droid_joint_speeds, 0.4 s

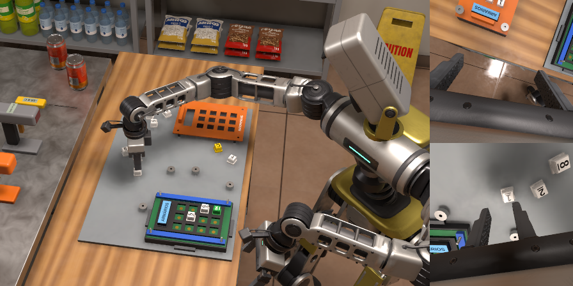R joints 74 63 -66 63 -101 95 29, 485 -505 83, 0 0 -100, -50 -86 0, 34. L joints 107 30 -92 88 -84 73 -160, 540 64 234, 33 -27 -90, -64 -77 0, 110. Torso joints 413. Base. Camera 1146 654 1472, -45 -55 -70, -79 61 3

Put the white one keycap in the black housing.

[-0.08, 0.01, -0.01, -0.07, 0.01, -0.10, -0.04, 0.69, 0.00, 0.00, 0.00, 0.00, 0.00, 0.00, 0.00, 0.00, 0.000, 0.000, 0.000, 0.000]
